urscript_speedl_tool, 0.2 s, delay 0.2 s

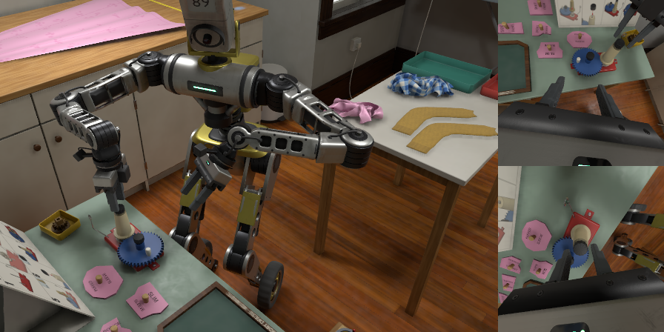R -353 782 911, 0 100 0, 10 0 100, 38. L -153 752 890, -62 73 -28, -42 0 91, 60. Base. Camera 931, 0 59 81, 100 0 0

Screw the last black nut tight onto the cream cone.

speedl(in_tool([0.012, 0.052, -0.046, 0.24, -0.27, -1.29]), a=5) # right
rq_move(117) # right
speedl(in_tool([0.000, 0.000, 0.000, 0.00, 0.00, 0.00]), a=5) # left
rq_move(116) # left
set_base([0.000, 0.000, 0.00])
